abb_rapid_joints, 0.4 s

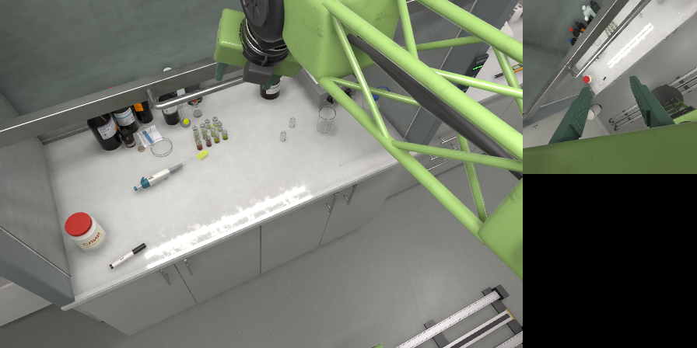R joints -3 -8 104 1 55 31, 592 33 1766, 48 5 -88, -41 -87 -27, 64. Torso joints 909. Camera 182 200 2184, 48 -23 -85, -43 -90 0
MoveAbsJ [-3.1,-7.6,103.5,1.4,55.4,31.3], vmax, fine, tool0;
g_MoveTo 64.0;
Set_torso [909.4];

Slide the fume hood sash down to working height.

MoveAbsJ [-0.8,-10.3,116.7,0.4,27.7,47.0], vmax, fine, tool0;
